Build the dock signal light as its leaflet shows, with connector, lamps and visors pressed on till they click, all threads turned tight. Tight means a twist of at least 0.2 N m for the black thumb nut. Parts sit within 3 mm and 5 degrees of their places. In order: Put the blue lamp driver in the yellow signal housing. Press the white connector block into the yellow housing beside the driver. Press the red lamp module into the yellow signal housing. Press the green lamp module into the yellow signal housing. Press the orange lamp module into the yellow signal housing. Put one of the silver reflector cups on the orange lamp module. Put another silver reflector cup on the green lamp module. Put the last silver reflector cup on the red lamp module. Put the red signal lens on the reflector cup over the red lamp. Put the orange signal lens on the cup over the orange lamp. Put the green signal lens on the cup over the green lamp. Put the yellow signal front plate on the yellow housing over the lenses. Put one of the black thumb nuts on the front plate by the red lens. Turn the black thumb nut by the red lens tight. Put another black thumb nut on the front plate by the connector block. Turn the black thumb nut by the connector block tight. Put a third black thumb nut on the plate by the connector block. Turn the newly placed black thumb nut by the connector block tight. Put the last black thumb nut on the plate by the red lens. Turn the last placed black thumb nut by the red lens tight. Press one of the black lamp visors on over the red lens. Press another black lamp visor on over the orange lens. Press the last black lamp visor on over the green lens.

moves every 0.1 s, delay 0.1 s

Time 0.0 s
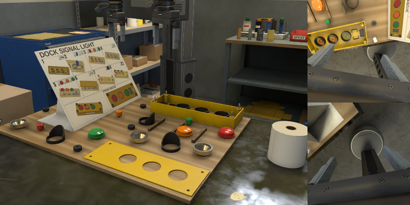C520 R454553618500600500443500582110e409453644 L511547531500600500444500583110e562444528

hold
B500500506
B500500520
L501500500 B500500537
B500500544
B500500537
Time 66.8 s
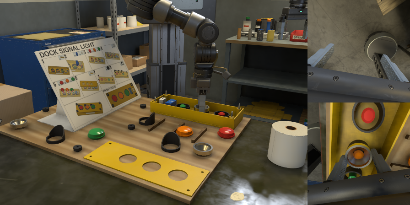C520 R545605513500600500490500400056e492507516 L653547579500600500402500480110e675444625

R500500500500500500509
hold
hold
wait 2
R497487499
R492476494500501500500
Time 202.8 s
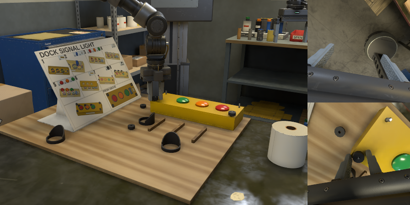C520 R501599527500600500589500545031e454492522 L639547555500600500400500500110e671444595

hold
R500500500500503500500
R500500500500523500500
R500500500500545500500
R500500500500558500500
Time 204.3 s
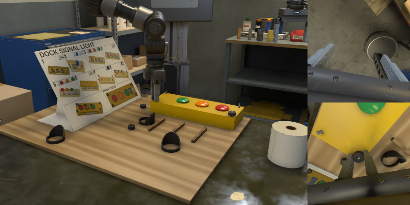C520 R501599527500600500520500402024e446504525 L639547555500600500400500500110e671443595

R500499500500529500500
R500499500500529500500e500500500
R500499500500528500500e503493498
R500499500500523500500
R500500500500499500500e500500500
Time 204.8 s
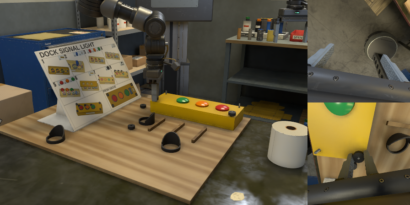C520 R501599527500600500474500403024e447503525 L639547555500600500400500500110e671443595

Re498504501
hold
R499500500500499500490
hold
hold
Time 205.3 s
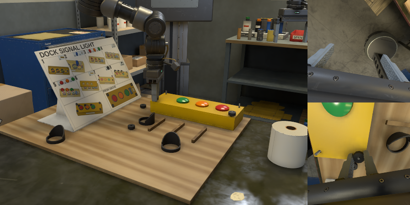C520 R501599527500600500480500402023e446504525 L639547555500600500400500500110e671443595

R499500500500503500500
R499500500500506500511
R499500500500507500500
hold
hold
hold
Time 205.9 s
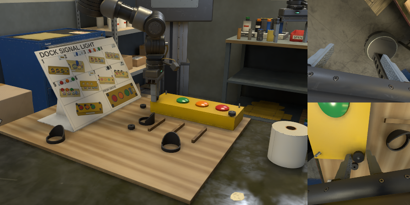C520 R501599527500600500474500404034e446505525 L639547555500600500400500500110e671443595

hold
R500487501500497500500e501486497
R499477502500491500500e502472495
R496476503500477500500e501468495
R493486506500463500500e499476497
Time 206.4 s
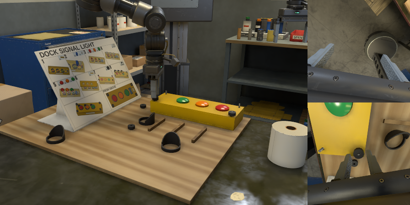C520 R500593528500600500486500401034e446497524 L639547555500600500400500500110e671443595

R491495507500455500500e496487499
R491499507500453500512
R492501507500453500500
R491503508500452500500
R491502507500452500500
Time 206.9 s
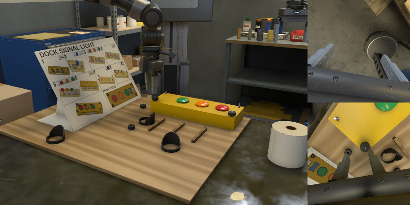C520 R496592531500600500559500419046e444493523 L639547555500600500400500500110e671443595

R491502507500452500500e499492500
R491502507500452500500
R492503507500452500500
R492503507500452500500
R491502507500452500500
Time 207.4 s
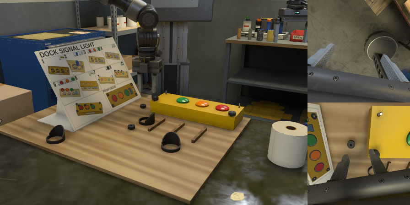C520 R492594535500600500599500486046e443490524 L639547555500600500400500500110e671443595

R491502507500453500500
R491502507500455500500e497495500
R493502506500461500500e501494500
R495501504500471500500e501495500
R498501503500484500500e500499500
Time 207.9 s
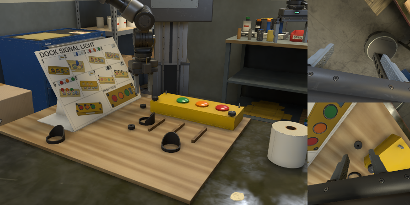C520 R489595537500600500586500551046e442488524 L639547555500600500400500500110e671443595

hold
R499500500500499500500
hold
hold
hold
R500503500500493500500
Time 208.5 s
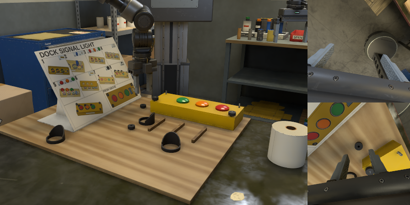C520 R488595538500600500583500556046e442488524 L639547555500600500400500500110e671443595

R500508500500487500500
R500518500500486500500
R500527500500490500500e495530503
R500531500500495500500e493537505
R499530500e496531505
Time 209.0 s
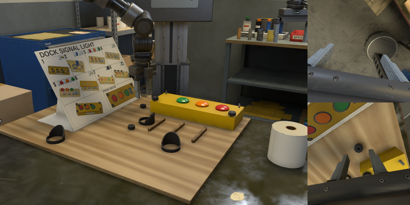C520 R489602538500600500572500569046e441498525 L639547555500600500400500500110e671443595

R499524500
R500517500
R501509501
hold
hold
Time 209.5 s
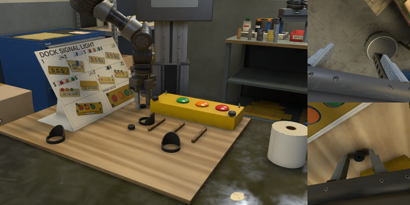C520 R489611538500600500572500569046e441504526 L639547555500600500400500500110e671443595

R499500500500500500470
hold
hold
hold
hold
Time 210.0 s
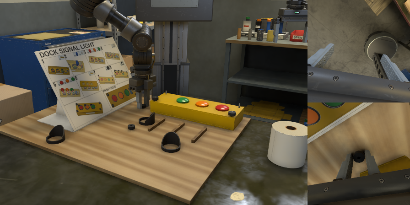C520 R488611538500600500572500569024e441504526 L639547555500600500400500500110e671443595

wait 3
R501485500500498500490
R502469501500494500500
R507458502500482500500
R511459504500469500500
R516468506500459500500
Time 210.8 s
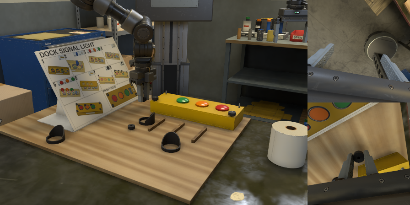C520 R490600538500600500561500579024e443494524 L639547555500600500400500500110e671443595

R516479506500454500500
R517489507501453500500e522486497
R517493505501452500500e524488498 Le500501502
R517496507500452500500e524490498
R516496507500452500500
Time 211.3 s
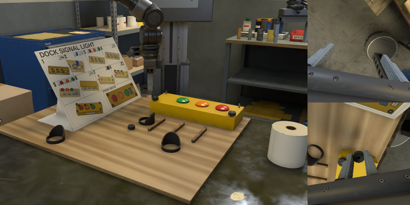C520 R498592541500600500489500599024e453486522 L639547555500600500400500500110e671443595

R517496507500452500500
R517496506500453500500
R517495506500453500500
R517495506500452500500
R516495506500453500500e523489502
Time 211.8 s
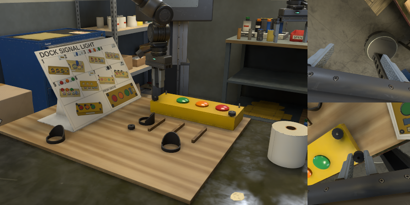C520 R506590544500600500422500562024e464483522 L639547555500600500400500500110e671443595

R516496506500455500500
R513496505500462500500
R510497504501472500500
R504499502501484500500
hold
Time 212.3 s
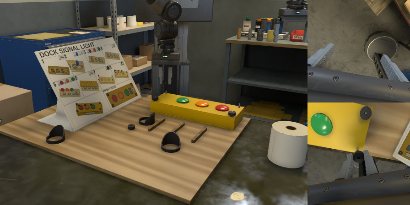C520 R512588546500600500400500504024e471480523 L639547555500600500400500500110e671443595

hold
hold
hold
R500504500
R500508500
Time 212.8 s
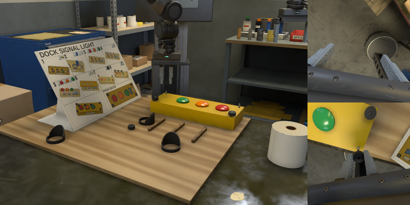C520 R512589546500600500400500502024e471480523 L639547555500600500400500500110e671443595

R500511501
R500511501
R500510500
R500510500
hold
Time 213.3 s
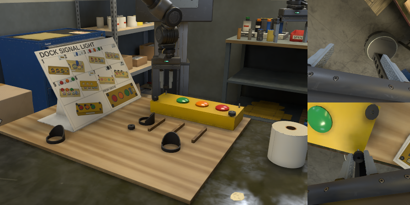C520 R512594546500600501400500502024e472485523 L639547555500600500400500500110e671443595

R500503500499500500500
hold
hold
hold
R499503501
R499508501
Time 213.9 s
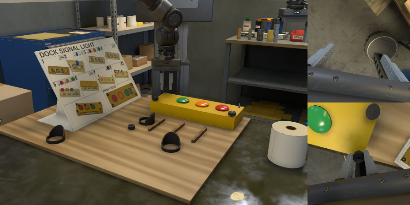C520 R513595546500600500400500502024e472486523 L639547555500600500400500500110e671443595

R499511500
R499512500
R499508500
hold
hold
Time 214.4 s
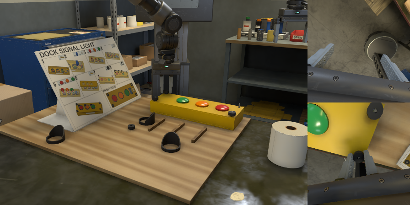C520 R513599546500600500400500502024e472489523 L639547555500600500400500500110e671443595

R499502500500524500500
R499502501500548500500
R499502501500563500500
R499502501501565500500e492512500
R498502501501566500500
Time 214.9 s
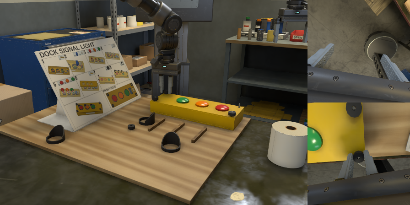C520 R513599546500600500418500557024e469493523 L639547555500600500400500500110e671443595

R498502501500565500500
R498502502500565500500
R499502502500565500500e495512501
R499502502500565500500
R499502502500565500500
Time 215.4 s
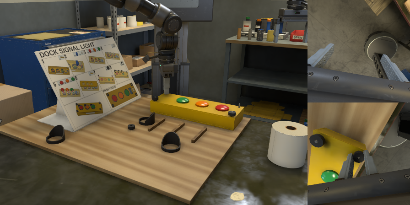C520 R513599546500600500511500599024e466498523 L639547555500600500400500500110e671443595

R499502502500566500500
R499502502501566500500
R499502502501565500500e496511502
R500502502500565500500
R500502502500566500500
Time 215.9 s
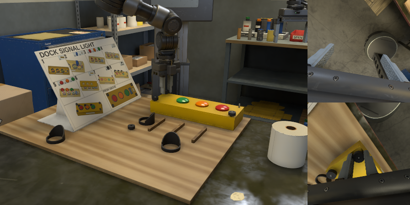C520 R513599546500600500592500538024e463503524 L639547555500600500400500500110e671443595

R500502502500566500500e500502500
R500502502501565500500e501499500
R500502502500565499500
R500502502500566499500e501502501
R500502502500565499500e502499500
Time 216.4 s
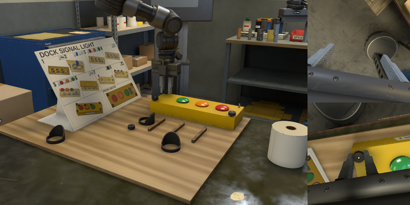C520 R513599546500600499577500436024e463504524 L639547555500600500400500500110e671443595

R500502501501565500500
R500502501500565500500e498506501
R500502501500565500500e501500500
R500502501500566499500
R500502501500565499500e497505501
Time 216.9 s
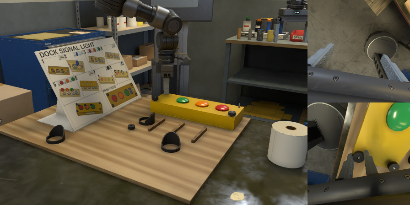C520 R513599546500600500481500402024e463504524 L639547555500600500400500500110e671443595

R500502500500561500510
R500502500500542500500
hold
hold
R500500500500496500500
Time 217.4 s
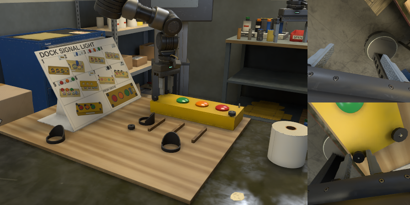C520 R513599546500600500423500436034e462507525 L639547555500600500400500500110e671443595

R500500500500476500500
R500500500500453500500
R500499500500438500500e505489498
R500500501501434500500
R500500501501434500500e507487498
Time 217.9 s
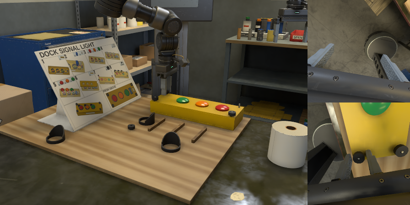C520 R513599546500600500473500404034e463503524 L639547555500600500400500500110e671443595

R499500500500434500500
R499499500500434500500
R500499500500434500500e507489499
R500500501500433500500
R500500500500433500500e508487499
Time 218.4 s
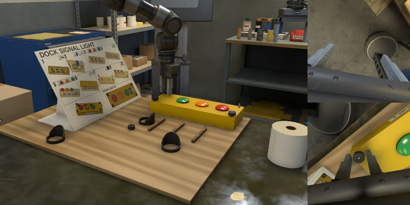C520 R513599546500600500574500432034e467498523 L639547555500600500400500500110e671443595

R500500500500434500500
R500500500500434500500e508486499
R500500500500434500500
R499500500500433500500
R500500500500433500500
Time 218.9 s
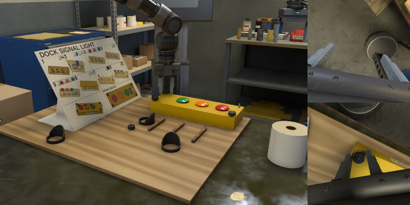C520 R513599547500600500594500534034e470492523 L639547555500600500400500500110e671443595

R500500501501434500500e501498500
R500500501501434500500
R499500500500435500500e498502500
R499500500500434500500e500500500
R500500500500435500500
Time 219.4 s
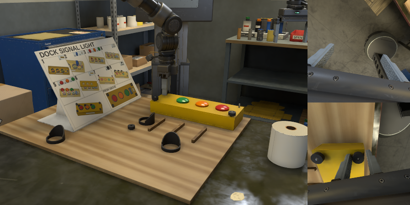C520 R513599547500600500512500599034e471491523 L639547555500600500400500500110e671443595

R500500500500433500500e500500500
R500499500500434500500e499501500
R500500500500434500500
R499500500500434500500e498502500
R499500500500433500500
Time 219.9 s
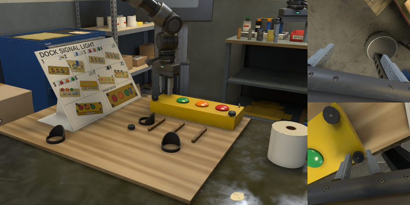C520 R513599547500600500417500556034e472491523 L639547555500600500400500500110e671443595

R500500500501438500482
R500500500500457500500
hold
hold
hold
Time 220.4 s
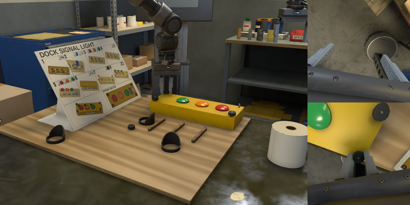C520 R513599547500600500401500489023e472490523 L639547555500600500400500500110e671443595

hold
hold
R500500500500500500490
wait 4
R499500500500524500500
R499500500500549500500
R499500500500564500500
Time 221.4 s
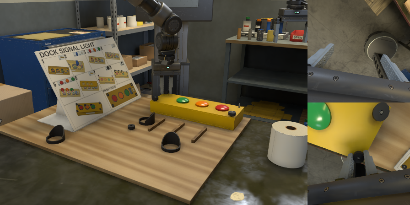C520 R513599547500600500400500507023e471492523 L639547555500600500400500500110e671443595

R499500501500566500500
R499499501500566500500
R499499501500566500500
R499499501500566500500e492509500
R499499501500566500500
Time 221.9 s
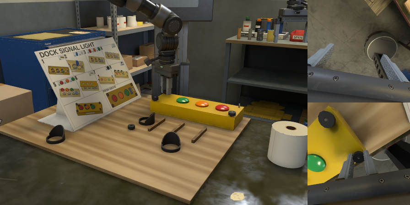C520 R513599546500600500461500592023e467498523 L639547555500600500400500500110e671443595

R499499501500566500500
R499499501500567500500
R499499502500567500500
R499499502500566500500e494509501
R499499502500566500500
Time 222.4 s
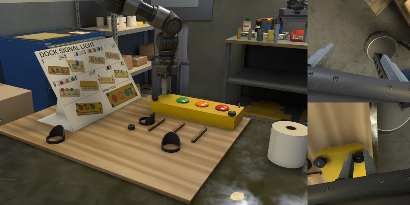C520 R513600546500600500564500577023e463503524 L639547555500600500400500500110e671443595

R499499502500566500500
R499499502500566500500e501499500
R499499502500565500500
R499499502500566500500e500500500
R500499502500566500500e500500500
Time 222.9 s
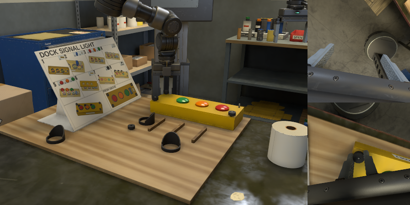C520 R513600546500600500598500478023e462505524 L639547555500600500400500500110e671443595

R500499502500566500500e502496499
R500499502500567500500
R500499502500566500500e500500500
R500499502500565500500e501496499
R500499502500566500500
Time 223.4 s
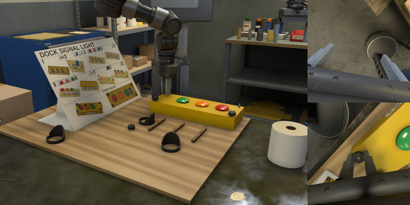C520 R512600546500600500525500403023e463504524 L639547555500600500400500500110e671443595

R500499502500566500500e500504501
R500499501500566500500e501496499
R500499501500561500511
R500499501500541500500
R500499501500519500500
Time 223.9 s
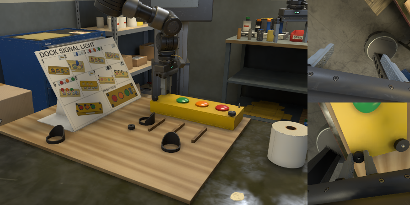C520 R512600547500600500428500430028e462505524 L639547555500600500400500500110e671443595

hold
R500500500500496500500e502496499
R500500500500476500500e503494499
R500499500500453500500
R500499500500437500500e505488498
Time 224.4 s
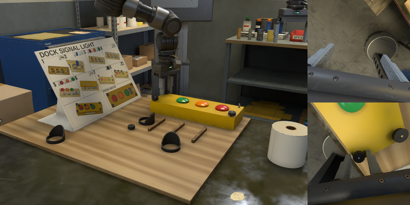C520 R513599547500600500436500423034e463503524 L639547555500600500400500500110e671443595

R500500500500434500500
R500500500500433500500
R500500500500435500500e508488499
R499500501500433500500
R499500500500434500500
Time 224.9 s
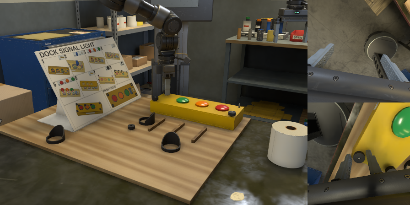C520 R513599547500600500538500408034e467497523 L639547555500600500400500500110e671443595

R499500500500434500500e507487499
R500499500500434500500
R500499500500434500500
R500500500500434500500
R500500500500433500500
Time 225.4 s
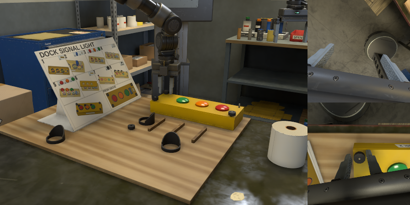C520 R513599547500600500600500492034e470492523 L639547555500600500400500500110e671443595

R500500500500434500500e502497500
R500499500500434500500
R499500500500434500500e498502500
R500500500500434500500e498503500
R500500500500434500500
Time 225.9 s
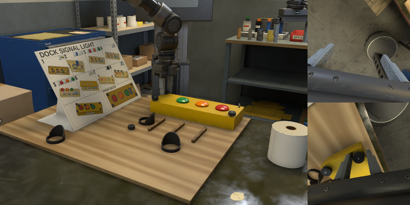C520 R512599547500600500553500585034e471492523 L639547555500600500400500500110e671443595

R500500500500434500500e500500500
R500500500500433500500
R500500500500434500500e500499500
R500499500500434500500e498502500
R499500500500435500500
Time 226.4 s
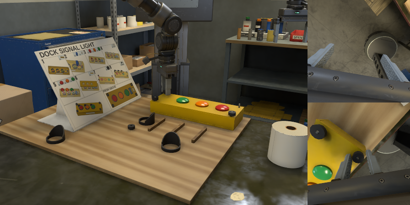C520 R513599547500600500449500586034e471491523 L639547555500600500400500500110e671443595

R499500500500434500500
R500500500500433500500
R501500501500438500482
R500500501500457500500
hold
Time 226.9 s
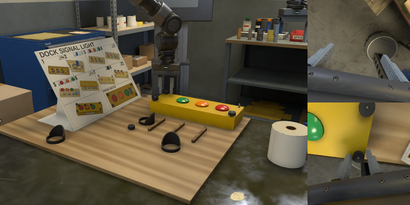C520 R513599547500600500400500498025e474488523 L639547555500600500400500500110e671443595

hold
hold
hold
R500500500500524500490
R500500500500549500500
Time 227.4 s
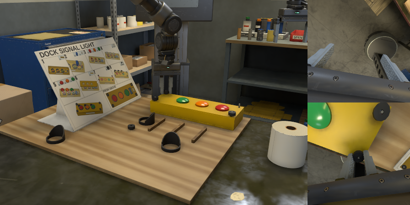C520 R513599547500600500400500498023e473488523 L639547555500600500400500500110e671443595

R500499500500564500500
R499499500500566500500
R499499500500567500500e490510499
R499499500500566500500
R498499500500566500500
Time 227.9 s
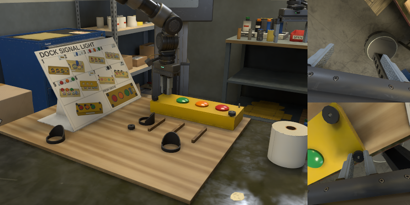C520 R513599547500600500451500587023e469494523 L639547555500600500400500500110e671444595

R498499501500566500500e492509500
R498499501500567500500
R498499502500567500500
R498499502500566500500
R498499502500566500500
